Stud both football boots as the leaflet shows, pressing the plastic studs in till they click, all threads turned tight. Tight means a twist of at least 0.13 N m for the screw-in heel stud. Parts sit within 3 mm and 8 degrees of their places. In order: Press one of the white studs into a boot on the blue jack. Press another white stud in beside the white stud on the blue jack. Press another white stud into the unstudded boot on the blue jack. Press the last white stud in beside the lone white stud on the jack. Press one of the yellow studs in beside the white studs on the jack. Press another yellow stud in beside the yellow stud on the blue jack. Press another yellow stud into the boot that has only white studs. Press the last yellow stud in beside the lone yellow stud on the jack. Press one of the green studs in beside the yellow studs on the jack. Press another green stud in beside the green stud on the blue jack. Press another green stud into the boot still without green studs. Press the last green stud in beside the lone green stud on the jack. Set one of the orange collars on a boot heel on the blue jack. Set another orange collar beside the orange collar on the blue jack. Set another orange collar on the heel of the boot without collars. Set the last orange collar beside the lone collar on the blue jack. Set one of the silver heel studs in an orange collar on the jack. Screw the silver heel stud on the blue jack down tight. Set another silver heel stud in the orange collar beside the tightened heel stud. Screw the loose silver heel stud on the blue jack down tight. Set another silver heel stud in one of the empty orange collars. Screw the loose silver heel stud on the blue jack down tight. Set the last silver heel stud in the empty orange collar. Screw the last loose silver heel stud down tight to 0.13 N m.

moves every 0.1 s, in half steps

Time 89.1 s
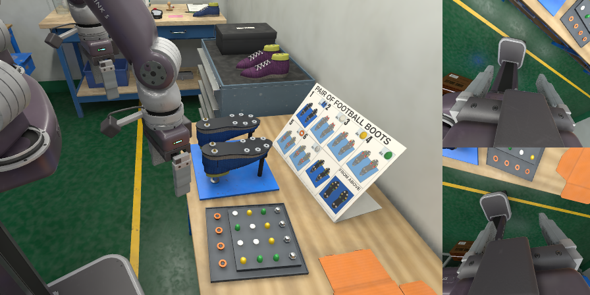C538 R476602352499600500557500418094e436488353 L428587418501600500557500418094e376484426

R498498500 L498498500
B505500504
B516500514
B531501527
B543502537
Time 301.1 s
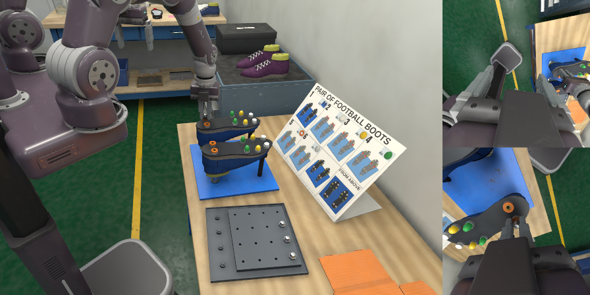C538 R490640469500600500401500517016e465527433 L428587496500600500599500485094e387483464

R498500500500562500500
hold
hold
hold
R498500500500500500510
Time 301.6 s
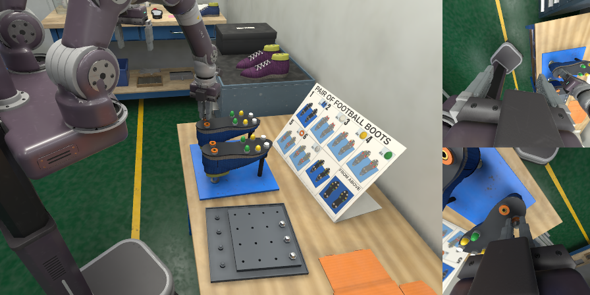C538 R490640469500600500406500535018e465527433 L428587496500600500599500485094e387483464

R498500500500500500508
hold
R500498498502498500500
R500496498502474500500
R498496498500432500500
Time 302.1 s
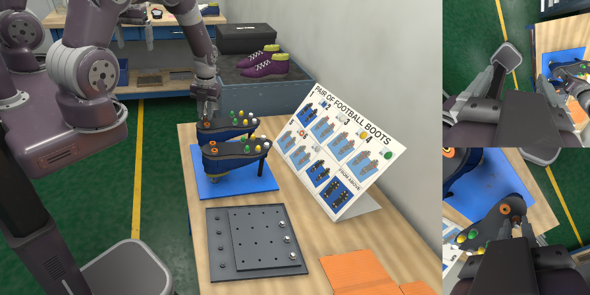C538 R490640469500600500402500521024e466527433 L428587496500600500599500485094e387483464

R498496498500404500500
R498496498500394500500
R498496500500392500500
R498496500500394498500
R500496498500392498500
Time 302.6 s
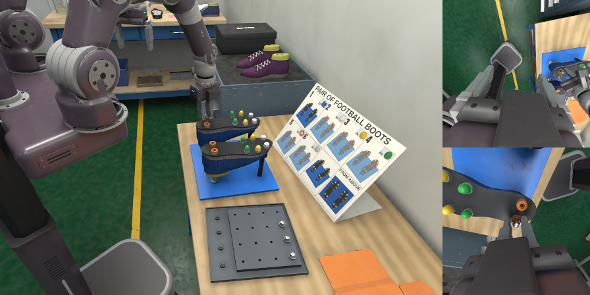C538 R489639469500600500428500430024e465527433 L428587496500600500599500485094e387483464

R500496498500392500500
R498496498500392500500
R498496498500392500500
R498496500500392500500
R500498500500394500500
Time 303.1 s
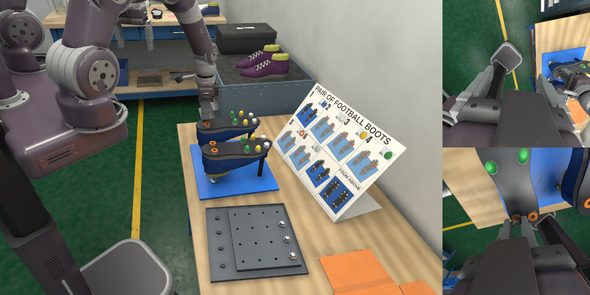C538 R489639469500600500521500402024e466526433 L428587496500600500599500485094e387483464

R500498498500392500500
R498498498500392500500
R498498498500392500500e496506496 Le502500498
R498500498500392498500
R498498498500392498500
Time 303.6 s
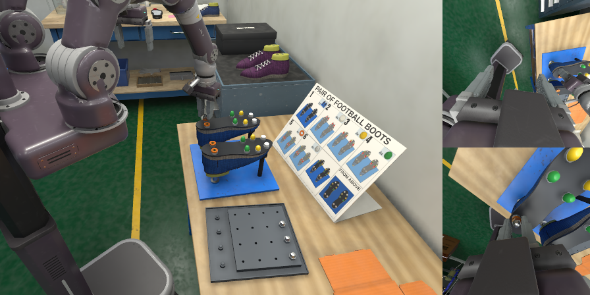C538 R490639469500600500594500466024e465527432 L428587496500600500599500485094e387483464

R498500498500392500500
R500500498500392500500
R500500498500392500500
R498500500500394498500
R498500500500394498500
